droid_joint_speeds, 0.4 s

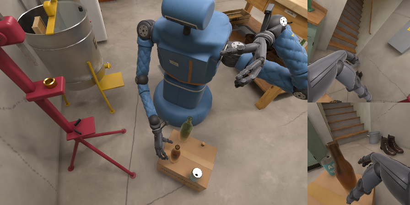R joints 49 2 -55 62 -160 17 -121, 614 119 314, -6 72 -70, 100 8 0, 96, tips 17 -12 122, 29 104 124, 6 106 124, -18 105 121. L joints 114 70 -15 144 86 -96 137, 497 244 998, 58 -75 -33, -77 -64 10, 96, tips 17 13 122, 29 -106 123, 6 -107 125, -18 -107 121. Torso joints 10. Camera 978 212 1353, -52 -28 -81, -47 88 -1

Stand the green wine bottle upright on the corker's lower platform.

[-0.21, 0.60, -0.11, 0.84, 0.35, 0.17, -0.23, 0.00, 0.000, 0.000, 0.000, 0.000, 0.000, 0.000, 0.000, 0.000, 0.000, 0.000, 0.000, 0.000, 0.00, 0.00, 0.00, 0.00, 0.00, 0.00, 0.00, 0.00, 0.000, 0.000, 0.000, 0.000, 0.000, 0.000, 0.000, 0.000, 0.000, 0.000, 0.000, 0.000, -0.001]
